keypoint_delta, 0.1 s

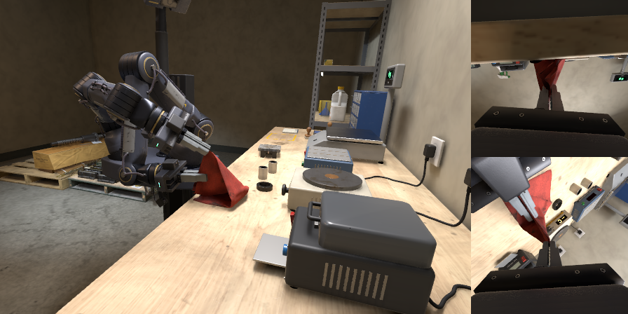R -76 169 676, 85 52 13, 26 -61 75, 2. L -79 253 697, 96 -9 -25, 24 -14 96, 4. Camera 321, 1 27 96, 100 -3 0

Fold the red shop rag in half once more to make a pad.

R500500500501497503499503496 L499502500502502505500504496
